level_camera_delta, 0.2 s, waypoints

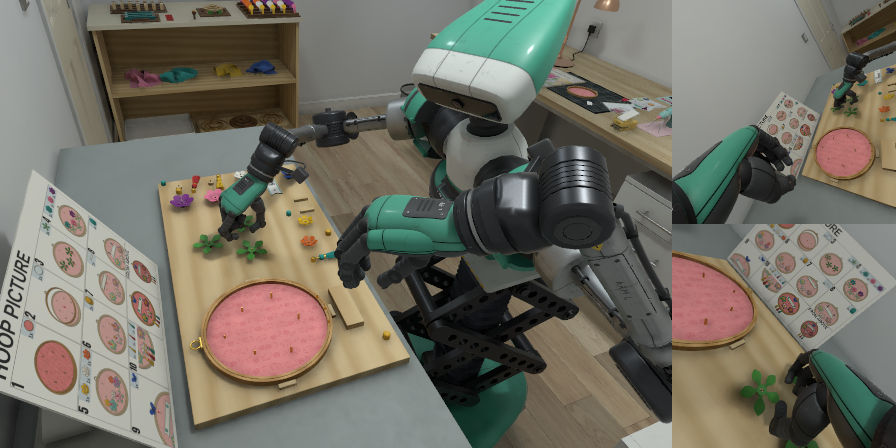R -162 635 758, 0 100 -1, -77 0 -64, 15, tips 17 26 106, 17 68 108, 6 43 74, -10 40 66, -21 39 60. L 64 347 365, -23 97 11, 88 26 -40, 12, tips 15 -33 125, 21 -60 125, 4 -60 126, -12 -61 122, -28 -63 109. Base. Camera 1504, 4 61 79, 100 -6 0

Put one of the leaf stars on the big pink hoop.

R500511501500501500501t500500500i500500500m500500500r500500499l500500500 L500500500500500500501t500500500i500500500m500500500r500500500l500500500 B500500500
